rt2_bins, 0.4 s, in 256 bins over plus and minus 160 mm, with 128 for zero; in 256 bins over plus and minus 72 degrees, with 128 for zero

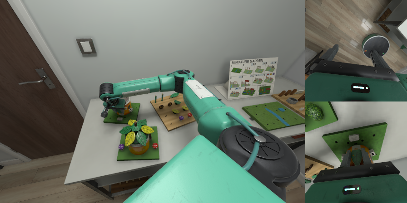R 633 -185 72, 22 -20 -96, 67 74 0, 33. L 359 503 313, 0 0 -100, 0 -100 0, 110. Base. Head -38 42. Camera 120 -50 598, 58 -46 -67, -61 -79 0

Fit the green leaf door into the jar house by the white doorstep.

0 128 128 113 128 128 128 200 128 128 128 128 128 128 0 128 128 128 128 128
